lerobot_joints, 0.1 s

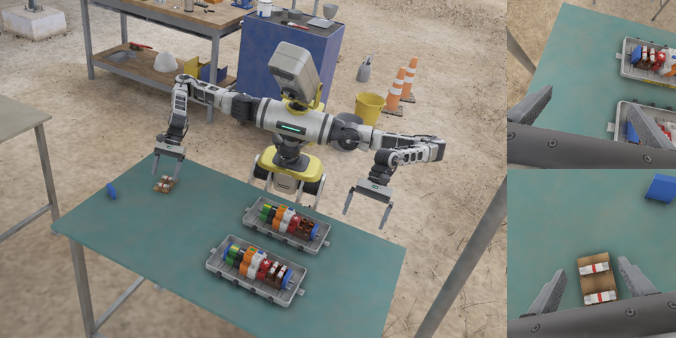R joints 94 107 -99 131 -108 55 26, 372 -401 62, 57 4 -82, 7 -100 -1, 75. L joints 8 97 8 127 84 -64 -146, 431 338 186, 64 -9 -77, -14 -99 0, 110. Torso joints 353. Base. Camera 1557 237 1067, -79 -20 -58, -32 94 12
{"right_j1.pos": 94.2, "right_j2.pos": 106.6, "right_j3.pos": -98.8, "right_j4.pos": 131.3, "right_j5.pos": -108.3, "right_j6.pos": 55.1, "right_j7.pos": 26.1, "right_grip.pos": 68, "left_j1.pos": 8.4, "left_j2.pos": 97.3, "left_j3.pos": 7.6, "left_j4.pos": 127.2, "left_j5.pos": 84.4, "left_j6.pos": -64.0, "left_j7.pos": -146.1, "left_grip.pos": 100, "t1.pos": 353.3, "forward.pos": 0.0, "left.pos": 0.0, "turn_left.pos": 0.0}

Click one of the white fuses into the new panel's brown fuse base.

{"right_j1.pos": 93.7, "right_j2.pos": 104.2, "right_j3.pos": -98.7, "right_j4.pos": 129.8, "right_j5.pos": -107.9, "right_j6.pos": 56.9, "right_j7.pos": 26.6, "right_grip.pos": 68, "left_j1.pos": 8.3, "left_j2.pos": 97.4, "left_j3.pos": 7.7, "left_j4.pos": 127.2, "left_j5.pos": 84.4, "left_j6.pos": -64.0, "left_j7.pos": -146.0, "left_grip.pos": 100, "t1.pos": 353.3, "forward.pos": 0.0, "left.pos": 0.1, "turn_left.pos": 0.0}
